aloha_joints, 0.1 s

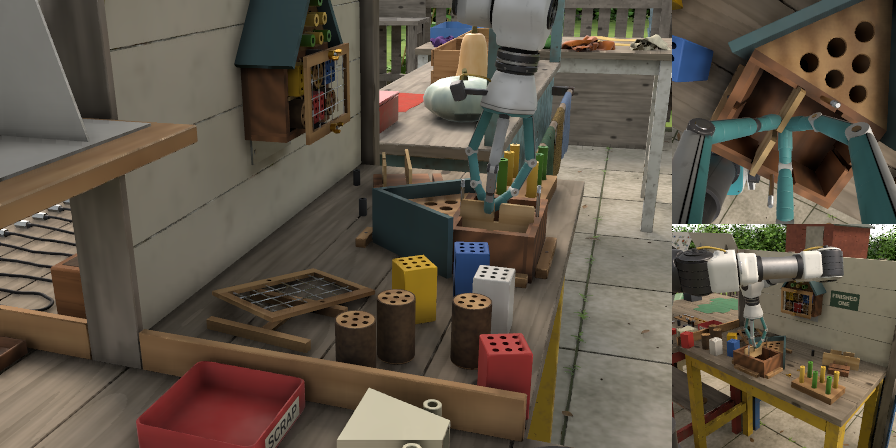R joints 103 67 -116 123 -102 73 -7, 401 -258 942, 13 -3 -99, -42 -90 -3, 1, tips 0 -9 198, 4 4 198, -4 4 198. Torso joints 420. Base. Camera 738 821 1310, -9 -94 -34, -99 10 -2
[1.804, 1.169, -2.030, 2.155, -1.772, 1.270, -0.119, 0.01, 0.000, -0.009, 0.198, 0.004, 0.004, 0.198, -0.004, 0.004, 0.198, 0.420, 0.000, 0.000, 0.000]

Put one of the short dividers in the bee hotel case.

[1.788, 1.164, -2.035, 2.152, -1.788, 1.256, -0.112, 0.10, 0.000, 0.009, 0.191, -0.016, -0.009, 0.188, 0.015, -0.009, 0.188, 0.420, 0.000, 0.000, 0.000]
